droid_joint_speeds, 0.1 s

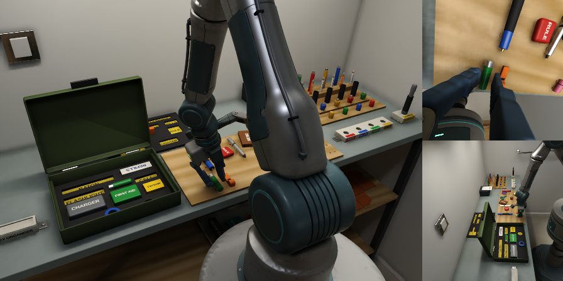R joints 0 32 132 -48 22 -134, 420 -68 900, 0 -27 -96, -1 -96 27, 25. Torso joints 244. Base. Camera -265 309 1572, 73 -37 -57, -44 -90 2

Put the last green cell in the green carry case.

[0.00, 0.07, 0.01, -0.17, -0.05, 0.18, 0.73, 0.000, 0.000, 0.000, 0.00]
